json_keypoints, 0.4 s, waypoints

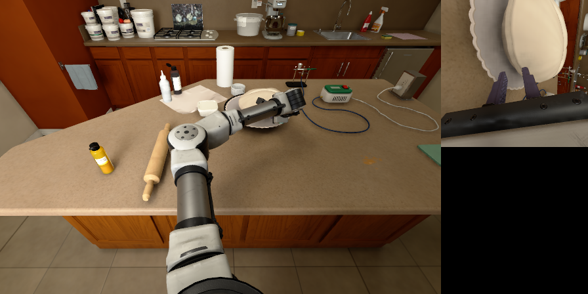R 964 -226 1041, 76 0 -65, 65 2 76, 28. Base. Head 0 42. Camera 254 0 1479, 74 0 -67, 0 -100 0
{"arm": {"points": [872.6, -226.2, 1119.5, 947.7, -226.8, 1022.9, 979.3, -226.0, 1059.4]}, "base": [0.0, 0.0, 0.000], "head": [0.000, 0.732]}

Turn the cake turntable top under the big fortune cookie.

{"arm": {"points": [887.7, -235.9, 1095.2, 960.2, -236.6, 999.0, 975.1, -236.2, 1012.3]}, "base": [-0.2, 0.1, 0.000]}
